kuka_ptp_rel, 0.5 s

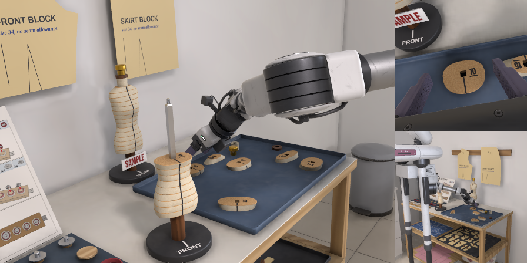R joints -71 88 108 108 143 51 -73, 836 175 820, 69 15 -71, 21 -98 0, 89. Torso joints 629. Base. Camera 25 830 1213, 74 -61 -30, -65 -76 -5

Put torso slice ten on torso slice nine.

PTP_REL {A1 1.59, A2 -1.88, A3 2.03, A4 -4.45, A5 1.35, A6 -3.88, A7 1.31}
